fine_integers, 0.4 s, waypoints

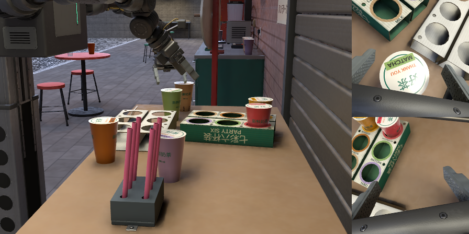R 583 -131 280, 58 33 -75, 50 -87 0, 104. L 439 338 179, 29 -62 -73, -90 -43 0, 110. Base. Camera 790 -1459 469, -18 95 -24, 98 18 0
58270,-13127,27961,-26852,-7106,-10170,10372,43933,33761,17855,22004,-13893,8736,10998,0,0,0

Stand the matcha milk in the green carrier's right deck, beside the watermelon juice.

58262,-13119,27965,-26853,-7106,-10172,10372,43893,34204,12746,22003,-13893,8738,10998,-4,0,4
